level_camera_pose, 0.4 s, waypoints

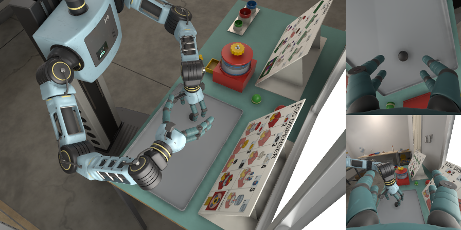R -6 731 485, 53 7 85, 84 13 -53, 112, tips 19 -66 131, 19 66 131, -19 66 131, -19 -66 131. L 6 987 678, 0 100 0, -48 0 88, 76, tips 19 46 131, 19 -46 131, -19 -46 131, -19 46 131. Base. Camera 1061, -6 83 55, 100 7 0
R498683371553507585584513447112t500500500i500500500m500500500r500500500 L501747419500600500452500588076t500500500i500500500m500500500r500500500 B500500500

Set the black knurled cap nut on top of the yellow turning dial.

L501748419499600500453499588077m500500499r500501500
